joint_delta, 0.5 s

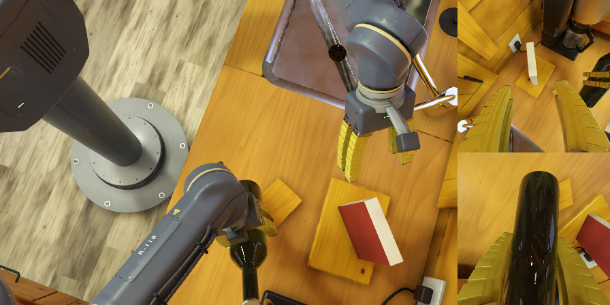R joints 106 14 -111 107 -127 85 -66, 593 -1 135, 37 -2 -93, 63 74 23, 71. L joints 75 41 -47 101 -141 107 -19, 695 216 295, 49 -35 -80, -58 -81 0, 76. Camera 545 -32 1002, -9 16 -98, 81 58 2

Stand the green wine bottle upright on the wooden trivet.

R555378422491394541497490 L500500501501500500501499
